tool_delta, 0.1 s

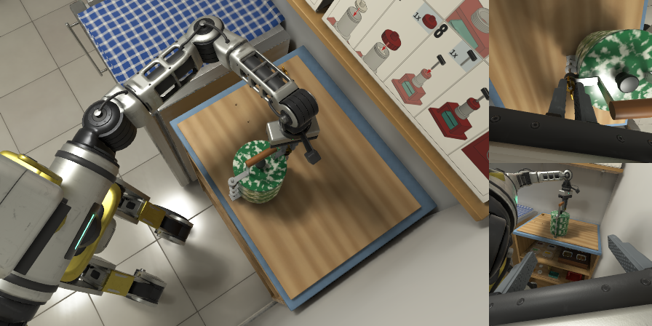R -361 742 -168, 72 15 68, 68 -37 -63, 110. L 106 870 338, 0 100 0, -98 0 -22, 13. Base. Camera 1055, 0 95 32, 100 0 0

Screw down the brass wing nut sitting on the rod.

R500500500 L500501501500500557488 B500500500
